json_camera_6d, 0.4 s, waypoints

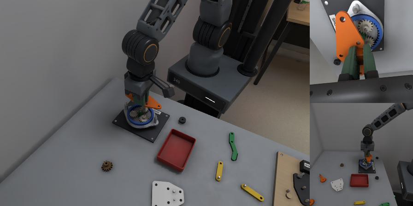R -45 -13 616, -5 68 74, -46 64 -62, 11. Base. Camera 566, 5 -67 -74
{"arm": {"position": [-0.045, -0.013, 0.616], "rotation": [0.886, 0.368, -0.281, -0.461, 0.639, -0.616], "gripper": 0.011}, "base": [0.000, 0.000, 0.000]}

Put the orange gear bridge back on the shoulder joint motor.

{"arm": {"position": [-0.052, 0.009, 0.622], "rotation": [0.886, 0.368, -0.281, -0.461, 0.635, -0.620], "gripper": 0.006}, "base": [0.000, 0.000, 0.000]}
